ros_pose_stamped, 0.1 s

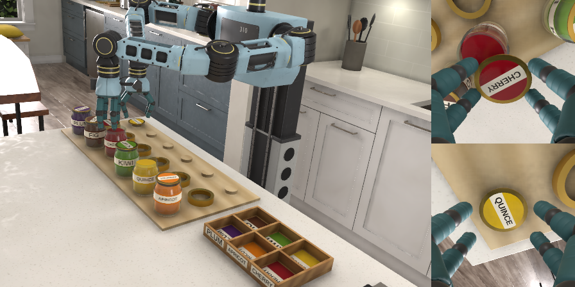R 387 -197 55, 0 0 -100, 92 -38 0, 59, tips 19 -37 131, 19 38 131, -19 38 131, -19 -38 131. L 588 21 126, 0 0 -100, 53 85 0, 48, tips 19 32 131, 19 -32 131, -19 -32 131, -19 32 131. Base. Camera 1083 1139 576, -58 -72 -38, -80 59 9
right_pose: {position: {x: 0.3865, y: -0.1973, z: 0.0549}, orientation: {x: -0.831, y: -0.556, z: 0.000, w: 0.002}}
right_gripper: {position: 0.0591}
right_thumb: {thumb_x: 0.0186, thumb_y: -0.0374, thumb_z: 0.1305}
right_index: {index_x: 0.0186, index_y: 0.0378, index_z: 0.1315}
right_middle: {middle_x: -0.0186, middle_y: 0.0379, middle_z: 0.1314}
right_ring: {ring_x: -0.0186, ring_y: -0.0382, ring_z: 0.1314}
left_pose: {position: {x: 0.5882, y: 0.0212, z: 0.1265}, orientation: {x: -0.277, y: -0.961, z: -0.001, w: 0.003}}
left_gripper: {position: 0.0479}
left_thumb: {thumb_x: 0.0186, thumb_y: 0.0320, thumb_z: 0.1310}
left_index: {index_x: 0.0186, index_y: -0.0321, index_z: 0.1313}
left_middle: {middle_x: -0.0186, middle_y: -0.0323, middle_z: 0.1313}
left_ring: {ring_x: -0.0186, ring_y: 0.0323, ring_z: 0.1310}
base: {forward: 0.0000, left: 0.0000, turn_left: 0.000}

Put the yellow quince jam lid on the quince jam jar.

right_pose: {position: {x: 0.3882, y: -0.1966, z: 0.0347}, orientation: {x: -0.831, y: -0.556, z: 0.000, w: 0.002}}
right_gripper: {position: 0.0593}
right_thumb: {thumb_x: 0.0186, thumb_y: -0.0369, thumb_z: 0.1305}
right_index: {index_x: 0.0186, index_y: 0.0380, index_z: 0.1315}
right_ring: {ring_x: -0.0186, ring_y: -0.0378, ring_z: 0.1314}
left_pose: {position: {x: 0.5884, y: 0.0220, z: 0.1263}, orientation: {x: -0.277, y: -0.961, z: -0.002, w: 0.003}}
left_gripper: {position: 0.0469}
left_thumb: {thumb_x: 0.0186, thumb_y: 0.0316, thumb_z: 0.1309}
left_index: {index_x: 0.0186, index_y: -0.0308, index_z: 0.1312}
left_middle: {middle_x: -0.0186, middle_y: -0.0307, middle_z: 0.1312}
left_ring: {ring_x: -0.0186, ring_y: 0.0310, ring_z: 0.1309}
base: {forward: -0.0001, left: 0.0000, turn_left: 0.000}
